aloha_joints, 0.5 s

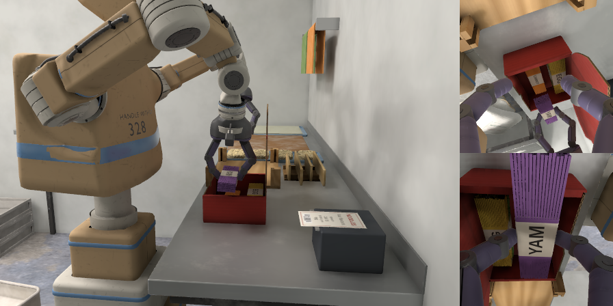R joints 123 22 -105 114 -59 26 6, 335 -89 110, -7 25 -96, -100 -5 6, 35, tips 0 -26 146, 0 25 147. L joints 124 50 -91 130 -65 25 -10, 336 162 173, 11 -44 -89, 96 -17 20, 51, tips 0 34 146, 0 -33 146. Torso joints 389. Base. Camera 441 -949 343, -12 97 -21, 99 12 0
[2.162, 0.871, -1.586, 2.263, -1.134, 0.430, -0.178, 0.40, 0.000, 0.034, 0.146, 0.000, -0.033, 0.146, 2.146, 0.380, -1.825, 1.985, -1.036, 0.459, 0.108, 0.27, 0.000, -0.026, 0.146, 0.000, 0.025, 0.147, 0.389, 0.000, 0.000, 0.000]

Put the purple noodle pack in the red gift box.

[2.162, 0.870, -1.585, 2.263, -1.133, 0.430, -0.177, 0.41, 0.000, 0.034, 0.146, 0.000, -0.034, 0.146, 2.127, 0.182, -1.796, 1.867, -0.997, 0.451, 0.238, 0.16, 0.000, -0.015, 0.142, 0.000, 0.007, 0.141, 0.389, 0.000, 0.000, 0.000]
